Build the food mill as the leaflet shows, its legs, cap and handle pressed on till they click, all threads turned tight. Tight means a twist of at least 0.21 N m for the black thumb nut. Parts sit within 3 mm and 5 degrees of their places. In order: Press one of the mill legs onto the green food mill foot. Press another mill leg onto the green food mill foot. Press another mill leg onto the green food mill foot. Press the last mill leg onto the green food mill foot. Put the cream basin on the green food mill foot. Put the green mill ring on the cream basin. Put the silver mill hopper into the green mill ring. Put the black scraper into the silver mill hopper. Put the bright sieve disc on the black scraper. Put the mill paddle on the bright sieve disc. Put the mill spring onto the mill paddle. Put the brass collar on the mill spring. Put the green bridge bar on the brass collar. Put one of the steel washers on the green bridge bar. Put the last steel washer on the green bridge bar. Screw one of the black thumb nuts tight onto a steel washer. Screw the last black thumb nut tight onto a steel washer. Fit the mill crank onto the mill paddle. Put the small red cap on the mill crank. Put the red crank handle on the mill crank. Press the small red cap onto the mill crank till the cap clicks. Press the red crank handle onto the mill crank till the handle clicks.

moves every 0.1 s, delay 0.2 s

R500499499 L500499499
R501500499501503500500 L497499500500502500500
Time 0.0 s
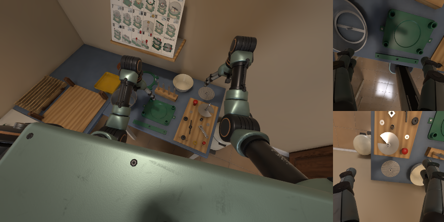C562 R572636362500600500403500522126t500425646i512574647m488574647e560600287 L463653356500600500597500478126t500575645i512426647m488426647e446621283 E513563

R502501499504507501500 L492500502501506500500
R503502498506513501500 L487501504502509500500
R505503498508520502500 L483502505502512499500
R508504497511526503500 L483502505502512499500
R510505496514531504500 L487501504501509499500
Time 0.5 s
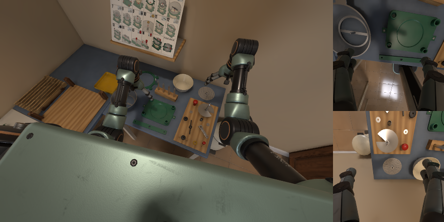C562 R573637363499600508409496541126t500425646i512574647m488574647e560604283 L457653358501600502594500465126t500575645i512426647m488426647e440621283 E513563

R511504494515534506500 L493500501501505500500
R512503491515537507500 L497499500501502500500
R513502490515537508500
R514501488515536509500
R515499486516536510500
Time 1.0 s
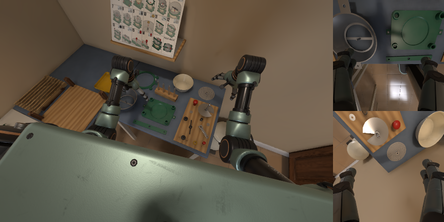C562 R579639360502594535453470583126t500425646i512574647m488574647e562615268 L454654360502600503590500457126t500575645i512426647m488426647e435620284 E513563

R515498485516536511500
R516497483516536512500
R517496482517535513500
R518495480517535513500
R519494479518534513500
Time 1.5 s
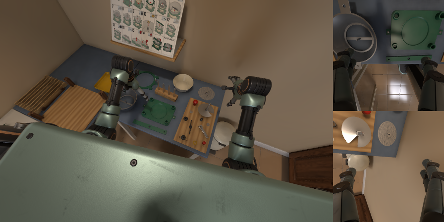C562 R588638353515581557521442578126t500425646i512574647m488574647e564623249 L454654360502600503590500457126t500575645i512426647m488426647e435620284 E513563

R521493477519534514500
R522492475521533514500
R523490475522532513500
R524488474523531513500
R525486474525529512500
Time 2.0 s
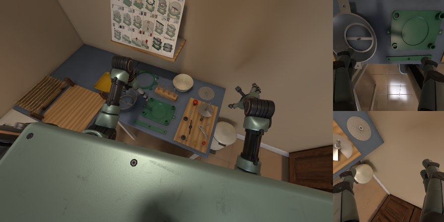C562 R600634341535564568572435524126t500425646i512574647m488574647e566626229 L454654360502600503590500457126t500575645i512426647m488426647e435620284 E513563

R524484474527527511500
R521484477525522509500
R517485480522517507500
R512488486517512504500
R508491490512508502500
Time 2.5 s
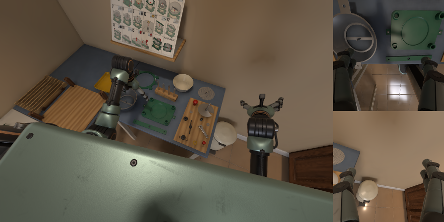C562 R613626329556541572581454463126t500425646i512574647m488574647e571623211 L454654360502600503590500457126t500575645i512426647m488426647e435620284 E513563

R505494494508504501500
hold
hold
hold
hold
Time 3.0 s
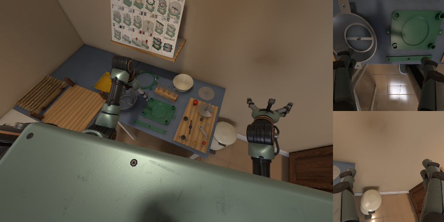C562 R615623327561533572579461452126t500425646i512574647m488574647e572622207 L454654360502600503590500457126t500575645i512426647m488426647e435620284 E513563

hold
R499499498500501500500 L499499498
hold
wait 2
B499500496
B497502485
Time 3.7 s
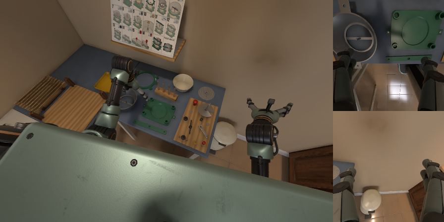C562 R615623326561533572578461451126t500425646i512574647m488574647e571623208 L454654360502600503590500457126t500575645i512426647m488426647e435620284 E513563

L500498498 B495503470
B493505455
R500498497 B491506445
B489507436
B488507430
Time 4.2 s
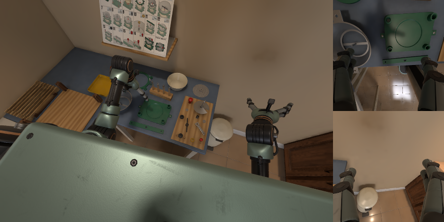C562 R615623326561533572578461451126t500425646i512574647m488574647e570623205 L454654359502600503590500457126t500575645i512426647m488426647e436620285 E513563

B489508428
B489508431
B490507436
B491506444
B493505454
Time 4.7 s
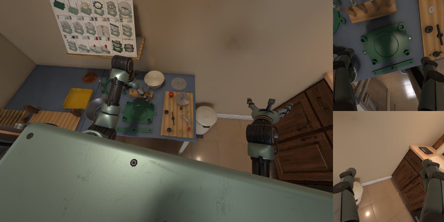C562 R615623326561533572578461451126t500425646i512574647m488574647e570623206 L454654360501600503590500457126t500575645i512426647m488426647e436620285 E513563

B495503469
B497501485
hold
hold
hold
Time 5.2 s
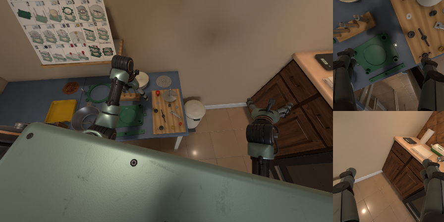C562 R615623326561533572578461451126t500425646i512574647m488574647e571623208 L454654360501600503590500457126t500575645i512426647m488426647e435620285 E513563

hold
hold
L499499500t500499500i500501500m500501500
L493501507500502501500t500491500i500509500m500509500
L487503515501504502500t500488500i500512500m500512500
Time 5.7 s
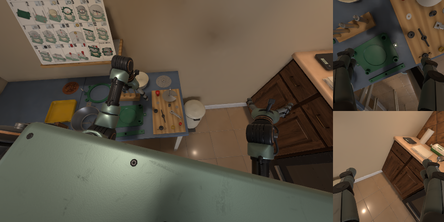C562 R615623326561533572578461451126t500425646i512574647m488574647e571623207 L454654360502600503590500457126t500575645i512426647m488426647e435620284 E513563

L482504518501506502500t500489500i500511500m500511500
L480504518500507502500t500491500i500511500m500511500
L478503517500508503500t500493500i500511500m500511500
L477502515501508503500t500494500i500511500m500511500
L477502513501508502500t500494500i500511500m500511500
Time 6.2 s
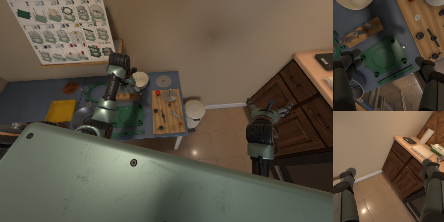C562 R615623326561533572578461451126t500425646i512574647m488574647e571623207 L445656368498600503585503448102t500561646i512441647m488441647e430616291 E513563

L476502513501509502500t500494500i500511500m500511500
L475502512500509502500t500493500i500511500m500511500
L475502511500509502500t500492500i500511500m500511500
L474503511500510502500t500491500i500512500m500512500
L475503510501509502500t500491500i500512500m500512500
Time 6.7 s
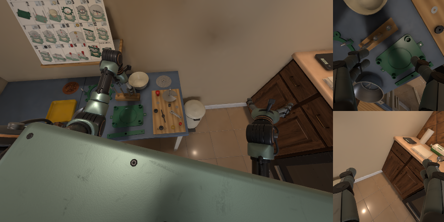C562 R615623326561533572578461451126t500425646i512574647m488574647e571623207 L432658376495600504576506435077t500552646i512457647m488457647e423612296 E513563

L475503509500509501500t500491500i500512500m500512500
L474503509499509500500t500491500i500512500m500512500
L474504509499508499500t500489500i500506500m500506500
L474506509499507498500t500488500i500506500m500506500
L479507508498505496500t500487500
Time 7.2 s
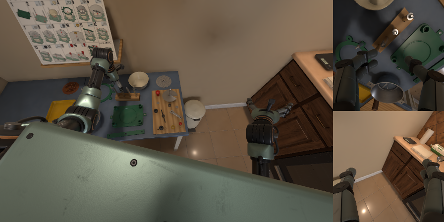C562 R615623326561533572578461451126t500425646i512574647m488574647e571623207 L418660382494600504563507423047t500539646i512474647m488474647e417606301 E513563

L483508507497503496500t500498499i500503499m500503499
L491505504498502497500t500495498i500505498m500505498
Lt500497499i500501499m500501499
Lt500492499i500503500m500503500
Lt500490498i500505499m500505499
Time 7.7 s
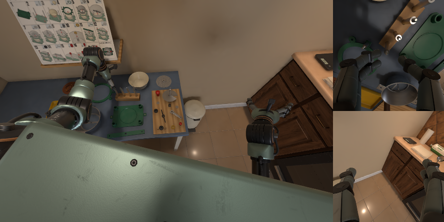C562 R615623326561533572578461451126t500425646i512574647m488574647e571622207 L409664386501600500557500418030t500527645i512480646m488480646e416601306 E513563

Lt500490497i500507498m500507498
Lt500502501i500497501m500497501
hold
L501498499
hold
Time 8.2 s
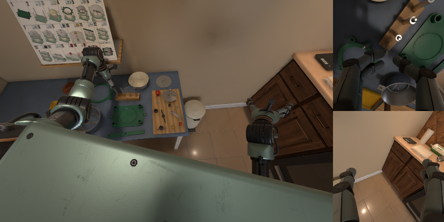C562 R615623326561533572578461451126t500425646i512574647m488574647e571623207 L409664386500600500557500418018t500519644i512483645m488483645e416601306 E513563

hold
hold
L501510498
L501521498500500501500
L501524498
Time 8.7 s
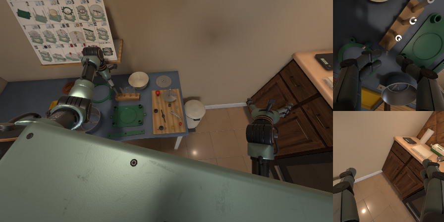C562 R615623326561533572578461451126t500425646i512574647m488574647e571623207 L409666386500600500557500418027t500523645i512479647m488479647e416601306 E513563

L501520499t500496500i500505500m500505500
L501515498500500500500
L500509498t500495500i500505500m500505500
L500503499t500495500i500506500m500505500
Lt500496500i500505500m500505500
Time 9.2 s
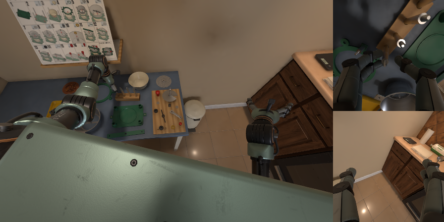C562 R615623326561533572578461451126t500425646i512574647m488574647e571623207 L410676385500600500557500418019t500519645i512483647m488483647e419601308 E513563

Lt500495500i500505500m500505500
Lt500495500i500506500m500506500
Li500506500m500506500
Lt500495500i500506500m500506500
Lt500501500i500506499m500501499
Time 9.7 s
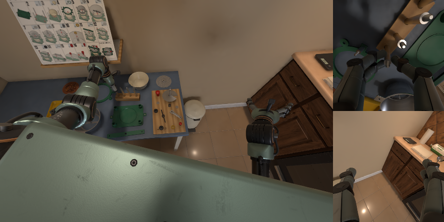C562 R615623326561533572578461451126t500425646i512574647m488574647e571622207 L410676385500600500557500418006t500513645i512490647m488489647e419601308 E513563

Lt500496498i500503498m500504498
L500498499t500492496i500505497m500506497
L500490499i500503498
L500481498
L500476496m500507498
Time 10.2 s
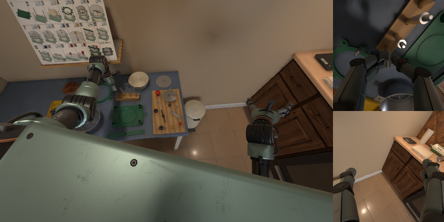C562 R615623326561533572578461451126t500425646i512574647m488574647e571623207 L410675385500600500557500418003t500512645i512493646m488490647e419601307 E513563

L500475492500501500500
L499477478m500507497
L498480463
L497490453
L497502453500500499500t500492497i500504499m500508497
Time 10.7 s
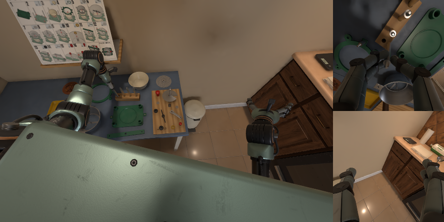C562 R615623326561533572578461451126t500425646i512574647m488574647e571622207 L409663376499600500557501418002t500511645i512493646m488491647e409606296 E513563

L498511464500499499500t500491496i500505498m500509496
L499514477t500490496
L500509491m500510496
L500503497
hold
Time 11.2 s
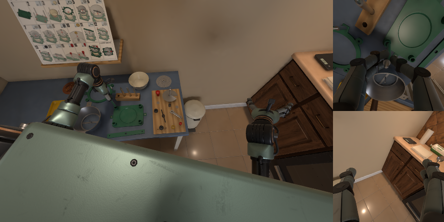C562 R616623327561533572578461451126t500425646i512574647m488574647e571623208 L408667361500600501557501418001t500511645i512494646m488491647e400608282 E513563

hold
hold
hold
L500502500501500502500
L500505501502500504500
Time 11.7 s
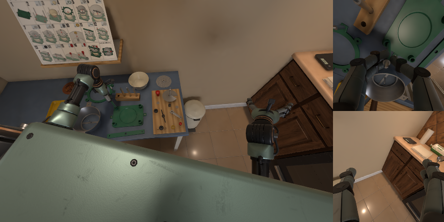C562 R615623326561533572578461451126t500425646i512574647m488574647e571623208 L408668361500600501557500418001t500511645i512494646m488490647e400608281 E513563

L500506500
L501505499
L500504499
L500504499
L500504499
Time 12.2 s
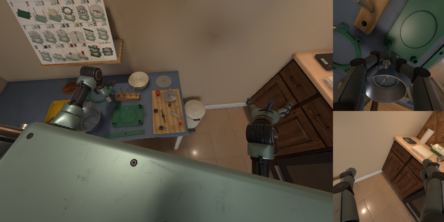C562 R615623326561533572578461451126t500425646i512574647m488574647e571623207 L408671361496600502557504418001t500511645i512494646m488490647e402610281 E513563

L501503499
L501503499
L500503499
hold
hold
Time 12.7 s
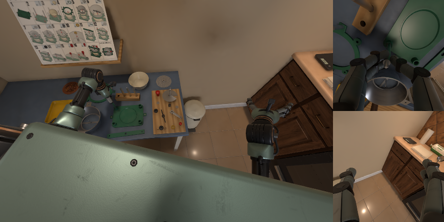C562 R615623326561533572578461451126t500425646i512574647m488574647e571623207 L408674361496600502557504418001t500511645i512494646m488490647e403610281 E513563

L501499499
Lm500511495
Lt500488495i500507497m500514494
L500500499t500479488i500514493m500521489
L500501499t500471482i500521489m500527485
L500501499i500522488m500526486
L500502498t500475484i500519489m500523488
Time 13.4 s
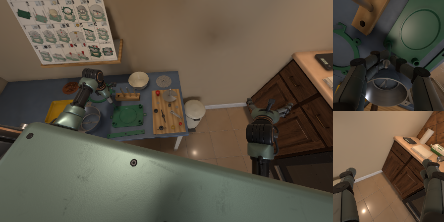C562 R615623326561533572578461451126t500425646i512574647m488574647e571623207 L408674361496600502557504418000t500509644i512495645m488492646e403611281 E513563

L501504499t500478487i500513492m500522489
L501506499t500477486i500513492
L501507499m500523488
L501509498t500475484i500515491m500524487
Lt500474483m500525486
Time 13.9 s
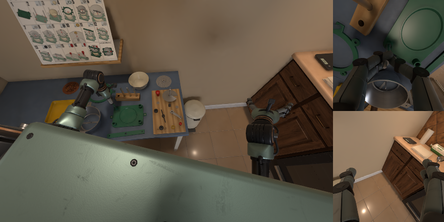C562 R615623326561533572578461451126t500425646i512574647m488574647e571623208 L408676362496600502557504418000t500507643i512500643m488491646e404611281 E513563

L500508499
Li500515491
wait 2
L500504500
L500501500
L500498500
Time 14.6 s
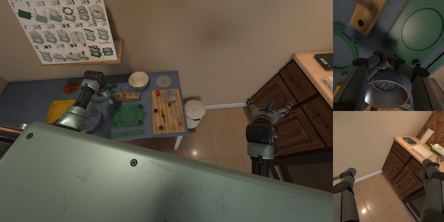C562 R615623327561533572578461451126t500425646i512574647m488574647e571623209 L408677362496600503557505418000t500507643i512501643m488491646e404611282 E513563

L500495500
hold
L501495500501500500500
hold
hold
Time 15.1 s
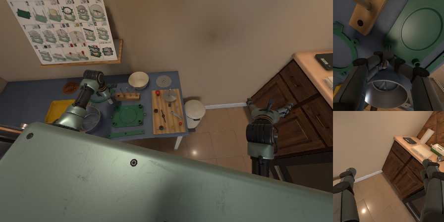C562 R616623326561533572578461451126t500425646i512574647m488574647e572623207 L408676361496600502557503418000t500507643i512501643m488491646e404611280 E513563

L500497500
L500499500t500475484m500525487
Lt500483490i500507495m500516491
L500498500t500501499i500491501m500500498
Lt500514502i500480503m500489500
Lt500516503i500478504m500488501
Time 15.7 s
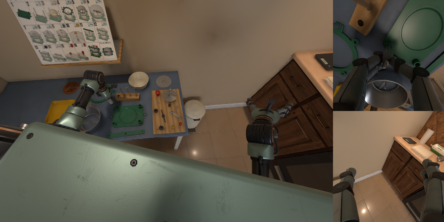C562 R615623326561533572578461451126t500425646i512574647m488574647e571623208 L408677361496600502557504418000t500507643i512500643m488491646e404611281 E513563

L500497500t500516503i500475505m500487501
Lt500507501i500482503m500491501
Lt500501500i500496501m500497500
Li500502500m500501500
Li500504500
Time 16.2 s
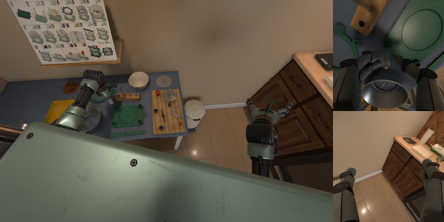C562 R615623326561533572578461451126t500425646i512574647m488574647e571623208 L408676361496600503557504418030t500523645i512475647m488477647e404611281 E513563

hold
L501493498
L501482498i500501500
L503472499
L507468502500502501500
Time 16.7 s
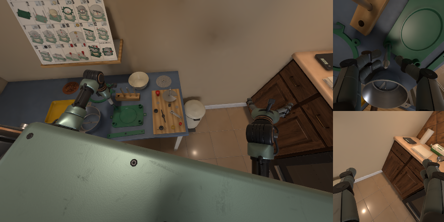C562 R615623326561533572578461451126t500425646i512574647m488574647e571623207 L408674361496600502557504418026t500522645i512478647m488479646e402610280 E513563

L518473509499503501500t500501500i500499500m500499500
L533481519
L542488526
L545493529498500500500
L545497529498499500500
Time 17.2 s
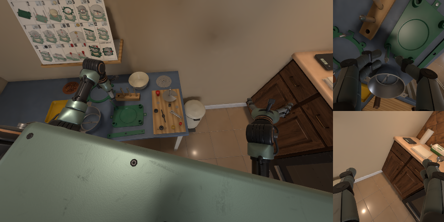C562 R616623326561533572578461451126t500425646i512574647m488574647e572623208 L419661367496600502555504417028t500523645i512478647m488478647e413612290 E513563

L544500529499498499500
L538504526500498498500
L527508520501499497500
L515508512502500497500
L505504505501500498500
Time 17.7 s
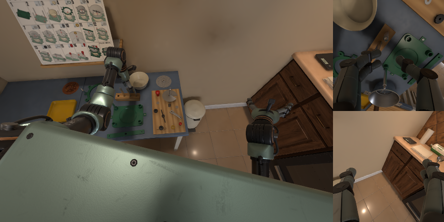C562 R615623326561533572578461451126t500425646i512574647m488574647e571623207 L441662383498600499557500418028t500523645i512478647m488478647e434608305 E513563

L500500500
hold
hold
hold
L500510499
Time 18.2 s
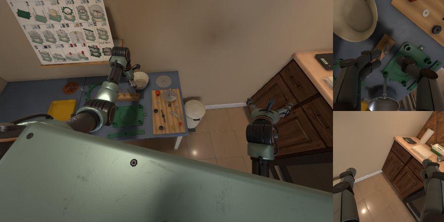C562 R615623326561533572578461451126t500425646i512574647m488574647e571622207 L443664385500600500557500418028t500523645i512478647m488478647e435607306 E513563

L499521500501500500500
L499525499
L500522499t500496500i500505500m500504500
L500516499t500495500i500506500m500505500
L500509499
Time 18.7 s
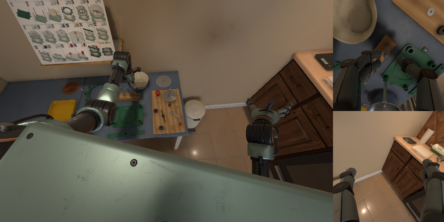C562 R615623326561533572578461451126t500425646i512574647m488574647e571622207 L443673385500600500557500418028t500523645i512478647m488478647e436607306 E513563

L500504499t500495500i500506500m500505500
Lt500495500i500506500m500505500
Lt500495500i500506500m500505500
Lt500495500i500506500m500505500
Lt500495500i500506500m500505500
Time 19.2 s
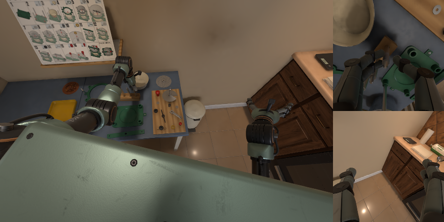C562 R615623326561533572578461451126t500425646i512574647m488574647e571622207 L443677385500600500557500418013t500516645i512486647m488485647e437607306 E513563

Lt500495500i500506500m500505500
Lt500499500i500503499m500501500
Lt500496498i500503498m500503498
L500498499t500492496i500506497m500506497
L500489499t500489494i500507496m500509496
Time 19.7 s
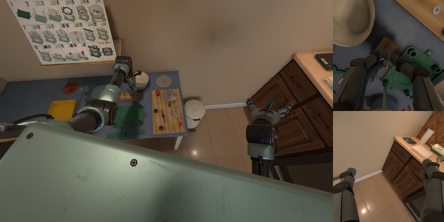C562 R615623326561533572578461451126t500425646i512574647m488574647e571623207 L443676386500600501557500418005t500512646i512492647m488489647e437607306 E513563

L500480498t500490495
L498476495i500505498m500509496
L495475489500501500500
L487477476500502500500m500510496
L478483462
